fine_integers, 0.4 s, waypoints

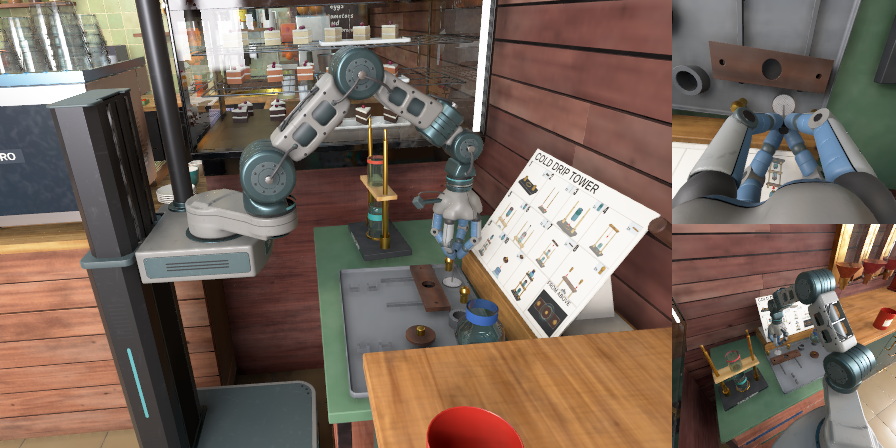R 621 -35 98, 0 0 -100, 61 79 0, 10, tips 0 -15 158, 14 0 158, 0 14 158, -14 0 158. Camera 300 -1021 625, 3 91 -41, 100 -6 -4
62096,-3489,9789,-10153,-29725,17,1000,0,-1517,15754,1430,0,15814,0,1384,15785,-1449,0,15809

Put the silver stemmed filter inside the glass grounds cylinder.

62124,-2988,11789,-10174,-29749,-4,0,0,-13,14905,-917,0,14370,0,-720,14437,898,0,14364
